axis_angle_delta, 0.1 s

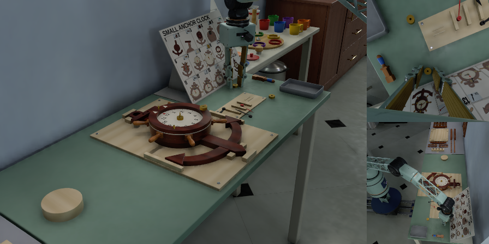R 955 -491 16, 0 0 -100, 50 86 0, 36. Base. Camera 175 898 657, 53 -71 -46, -80 -60 -1

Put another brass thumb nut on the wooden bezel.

rotation: -0.42 -0.91 -0.02 0.1; gripper: 0.0
base: 0.0 0.0 0.0
